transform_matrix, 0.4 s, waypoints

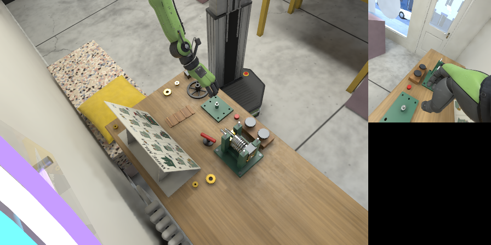R 439 -456 222, -2 16 -99, 97 23 2, 39, tips 15 19 125, 21 74 125, 4 74 125, -13 74 122. Base. Camera 1013 -772 1071, -49 14 -86, 46 88 -11
matrix: -0.231 0.973 -0.022 0.439 0.960 0.232 0.157 -0.456 0.158 0.015 -0.987 0.222; gripper: 0.039; thumb: 0.015 0.019 0.125; index: 0.021 0.074 0.125; middle: 0.004 0.074 0.125; ring: -0.013 0.074 0.122
base: 0.000 0.000 0.000

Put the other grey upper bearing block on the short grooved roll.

matrix: -0.232 0.973 -0.022 0.440 0.960 0.232 0.157 -0.456 0.158 0.015 -0.987 0.222; thumb: 0.014 0.020 0.124; index: 0.021 0.073 0.125
base: -0.020 0.000 0.004
